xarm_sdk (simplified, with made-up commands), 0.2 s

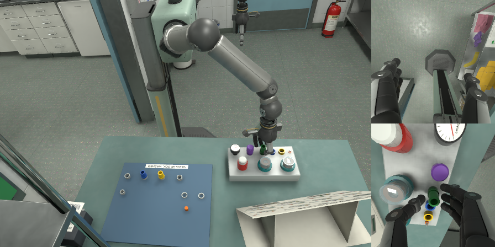R 459 -548 88, 0 4 -100, -31 95 4, 32, tips 0 -25 145, 23 23 146, 0 24 147, -23 23 146. L 380 155 236, 0 0 -100, 0 -100 0, 126, tips 0 76 145, 23 -74 147, 0 -74 147, -23 -74 147. Base. Camera 312 -1235 945, -17 68 -71, 99 12 -12
right.set_servo_cartesian([459.1, -547.7, 88.4, 177.7, 0.7, -162.2])
right.set_gripper_position(215)
right.move_thumb(0.0, -25.3, 145.3)
right.move_index(23.0, 23.2, 146.3)
right.move_middle(0.0, 24.4, 146.9)
right.move_ring(-23.0, 22.7, 146.2)
left.set_servo_cartesian([380.5, 154.7, 235.7, -180.0, 0.1, 0.1])
left.set_gripper_position(850)
left.move_thumb(0.0, 75.7, 144.9)
left.move_index(23.0, -74.0, 146.6)
left.move_middle(0.0, -74.0, 146.6)
left.move_ring(-23.0, -74.0, 146.5)
base.move(0.0, 0.0, 0.0)

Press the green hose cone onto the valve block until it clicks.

right.set_servo_cartesian([459.3, -548.4, 96.0, 177.7, 0.7, -162.2])
right.set_gripper_position(254)
right.move_thumb(0.0, -29.3, 144.3)
right.move_index(23.0, 28.2, 146.3)
right.move_middle(0.0, 28.3, 145.9)
right.move_ring(-23.0, 27.7, 146.2)
base.move(0.0, -0.1, 0.0)
